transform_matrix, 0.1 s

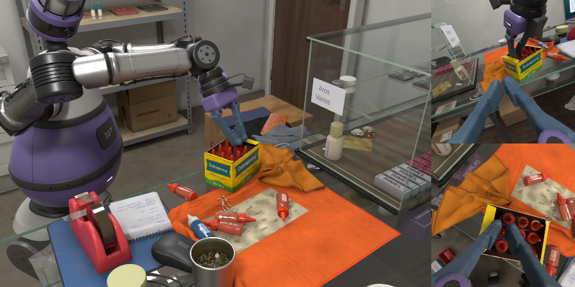R 660 -267 96, 46 -21 -86, -40 -92 1, 8. L 599 -98 114, 57 -80 -21, -81 -58 0, 2. Camera 806 -1128 564, -20 85 -48, 97 22 -1
right matrix: 0.791 -0.402 0.462 0.660 -0.343 -0.916 -0.209 -0.267 0.507 0.007 -0.862 0.096; gripper: 0.008
left matrix: 0.121 -0.814 0.568 0.599 -0.173 -0.581 -0.795 -0.098 0.978 -0.002 -0.211 0.114; gripper: 0.002

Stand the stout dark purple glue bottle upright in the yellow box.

right matrix: 0.791 -0.402 0.461 0.660 -0.343 -0.916 -0.209 -0.268 0.506 0.007 -0.862 0.084; gripper: 0.005
left matrix: 0.121 -0.814 0.569 0.599 -0.173 -0.581 -0.795 -0.099 0.978 -0.002 -0.211 0.114; gripper: 0.006
